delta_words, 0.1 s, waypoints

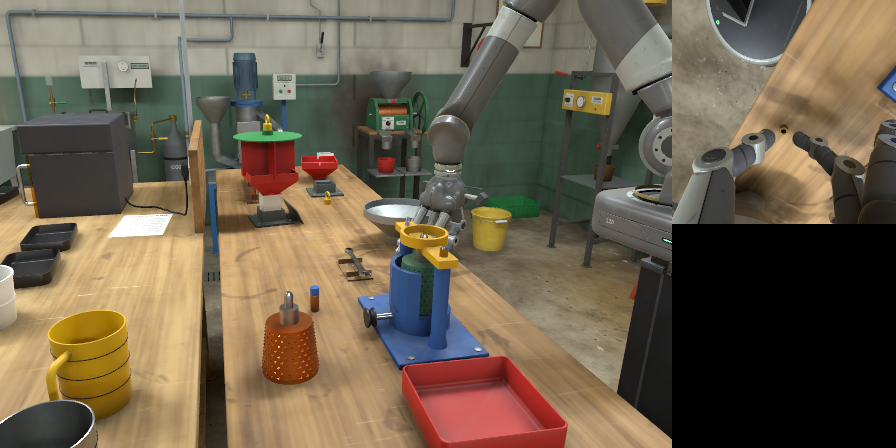R 253 434 1173, 0 100 0, -73 0 -68, 23, tips 0 -24 176, 30 122 159, 0 22 178, -30 124 157. Camera 486, 0 30 95, 100 0 0

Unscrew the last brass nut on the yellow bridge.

R up 20 tipaway 0 close 2t500501500i500503497m500499500r500500500
